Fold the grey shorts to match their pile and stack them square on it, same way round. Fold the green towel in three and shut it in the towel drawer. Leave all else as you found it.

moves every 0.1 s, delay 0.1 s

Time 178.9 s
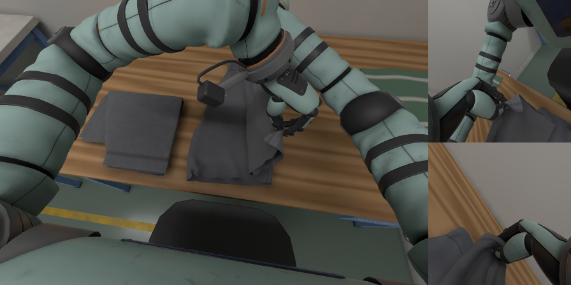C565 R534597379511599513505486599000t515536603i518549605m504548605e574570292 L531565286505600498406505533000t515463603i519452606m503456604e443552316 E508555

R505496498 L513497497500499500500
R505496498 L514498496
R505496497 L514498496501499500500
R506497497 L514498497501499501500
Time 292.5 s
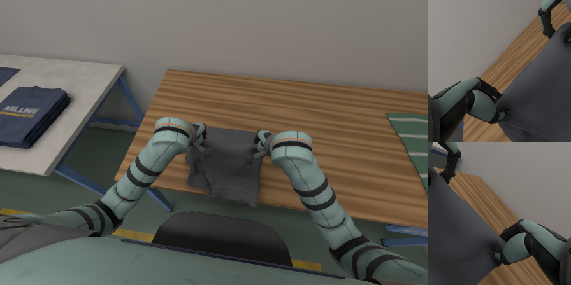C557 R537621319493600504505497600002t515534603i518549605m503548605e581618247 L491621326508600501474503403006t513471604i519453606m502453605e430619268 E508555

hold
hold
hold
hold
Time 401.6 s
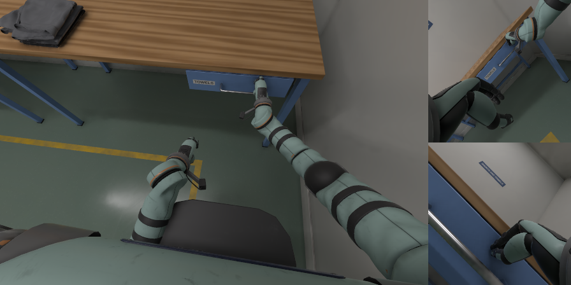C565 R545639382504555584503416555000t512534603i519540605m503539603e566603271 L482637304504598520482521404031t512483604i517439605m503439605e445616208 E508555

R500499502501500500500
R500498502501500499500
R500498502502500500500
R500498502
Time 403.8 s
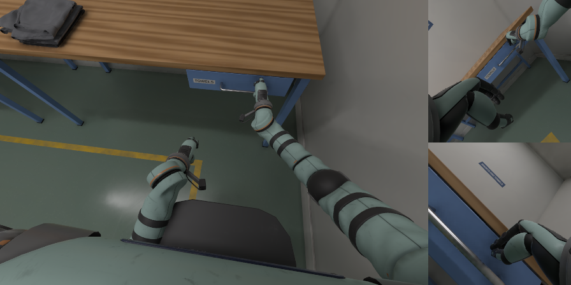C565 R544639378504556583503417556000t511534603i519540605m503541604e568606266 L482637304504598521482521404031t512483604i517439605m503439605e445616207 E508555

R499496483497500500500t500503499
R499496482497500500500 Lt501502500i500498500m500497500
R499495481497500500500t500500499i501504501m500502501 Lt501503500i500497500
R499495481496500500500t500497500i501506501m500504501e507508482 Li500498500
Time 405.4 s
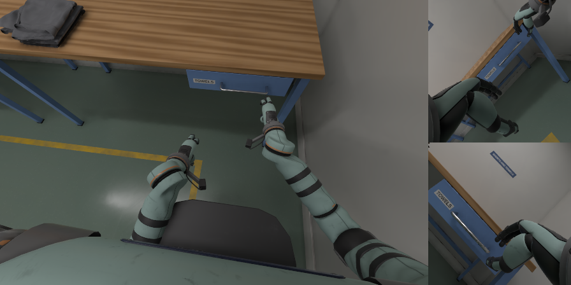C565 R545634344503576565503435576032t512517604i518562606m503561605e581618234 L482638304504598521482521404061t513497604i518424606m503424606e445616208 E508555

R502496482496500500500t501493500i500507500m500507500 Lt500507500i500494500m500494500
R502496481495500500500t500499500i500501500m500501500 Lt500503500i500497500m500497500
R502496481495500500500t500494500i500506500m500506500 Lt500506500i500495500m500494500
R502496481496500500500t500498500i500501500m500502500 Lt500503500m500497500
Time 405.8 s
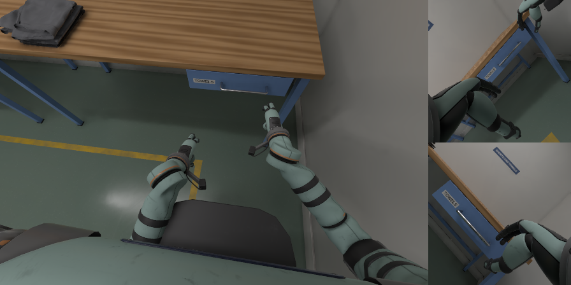C565 R545632334503581558503441581042t513512605i518567606m503566605e585617229 L482637304504598521482521404073t512503605i518418606m503418606e445616208 E508555

R502496481496500500500t500493500i500507500m500507500 Lt500504499i500496499m500495499
R502496482496500501500t500498500i500502500m500502500 Lt500503499
R502496482496500501500t500493500i500507500m500506500 Lt500504499i500496499m500495500
R502497483496500500500t500490500i500510500m500510500e505498491
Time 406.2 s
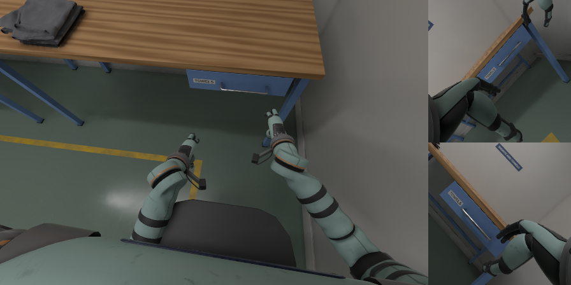C565 R546631327502584554504446584051t513507605i518571606m503572605e587617223 L482637304504598521482521404080t512507604i518415606m503414605e445616208 E508555

R501497490497500500500t500485499i500515499m500515500e504499496
R500498496t500486499i500512499m500514500e501500500
Ri500508498e500500501
hold
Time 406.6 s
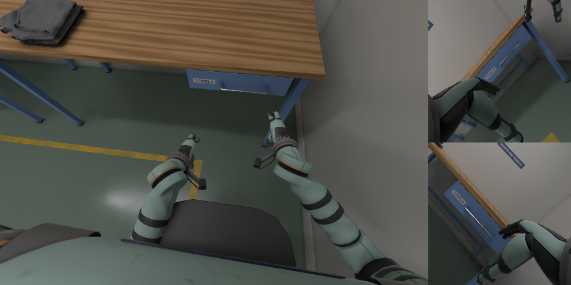C565 R547631322502586550504450586080t513492604i518587605m503587606e588617220 L482637304504598521482521404081t512510603i518412605m503410606e445616208 E508555

hold
hold
hold
hold
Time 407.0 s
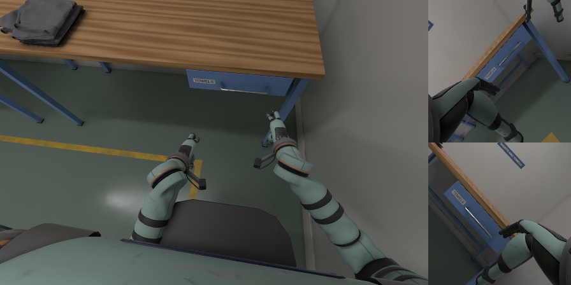C565 R547631322502586550504450586080t513490603i518586605m503589605e588617220 L482637304504598521482521404081t512510603i518412605m503410606e445616208 E508555

hold
hold
hold
hold
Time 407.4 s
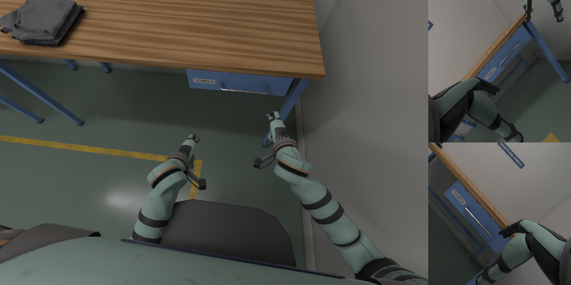C565 R547631322502586550504450586080t513490603i518586605m503589605e588617220 L482637304504598521482521404081t512510603i518412605m503410606e445616208 E508555

done
